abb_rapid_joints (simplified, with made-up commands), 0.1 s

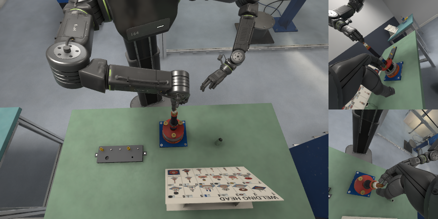R joints 99 19 -108 93 115 -68 -72, 454 -14 341, 26 -23 -94, -70 62 -34, 14, tips 13 26 105, 20 53 106, 5 52 106, -8 34 55, -18 33 50. L joints 15 78 -56 111 142 -32 -103, 343 227 201, 10 -37 -93, -24 89 -38, 59, tips 13 -4 104, 20 -75 105, 5 -75 105, -8 -34 56, -18 -33 50. Torso joints 858. Base. Camera 741 -161 936, -44 15 -89, 37 93 -2
T_ROB_R: MoveAbsJ [99.1,19.1,-108.2,93.3,114.5,-68.5,-72.0], v10, fine, tool0;
T_ROB_R: g_MoveTo 14.0;
T_ROB_R: Set_thumb [12.7,25.9,104.5];
T_ROB_R: Set_index [19.6,52.8,105.6];
T_ROB_R: Set_middle [5.2,52.1,105.8];
T_ROB_R: Set_ring [-8.4,34.0,55.1];
T_ROB_R: Set_little [-18.3,33.2,49.7];
T_ROB_L: MoveAbsJ [14.5,77.9,-56.4,111.0,142.4,-32.0,-102.8], v10, fine, tool0;
T_ROB_L: g_MoveTo 58.5;
T_ROB_L: Set_thumb [12.7,-3.7,104.5];
T_ROB_L: Set_index [19.8,-75.0,105.5];
T_ROB_L: Set_middle [5.3,-74.5,105.1];
T_ROB_L: Set_ring [-8.0,-33.7,55.5];
T_ROB_L: Set_little [-18.2,-32.7,50.4];
Set_torso [857.7];
Set_base [0.0,0.0,0.0];

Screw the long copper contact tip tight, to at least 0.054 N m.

T_ROB_R: MoveAbsJ [103.1,13.6,-113.5,90.3,120.5,-75.3,-110.8], v300, fine, tool0;
T_ROB_R: g_MoveTo 12.4;
T_ROB_R: Set_thumb [12.7,27.5,104.5];
T_ROB_R: Set_index [19.6,50.8,105.6];
T_ROB_R: Set_middle [5.2,50.1,105.8];
T_ROB_R: Set_ring [-8.6,34.0,55.0];
T_ROB_R: Set_little [-18.0,33.3,49.3];
T_ROB_L: MoveAbsJ [14.5,78.0,-56.4,111.1,142.5,-32.0,-102.8], v10, fine, tool0;
T_ROB_L: g_MoveTo 58.3;
T_ROB_L: Set_thumb [13.1,-3.3,104.3];
T_ROB_L: Set_index [19.8,-74.9,105.5];
T_ROB_L: Set_middle [4.7,-74.2,104.7];
T_ROB_L: Set_little [-18.1,-32.7,50.5];
Set_base [0.2,0.1,0.0];
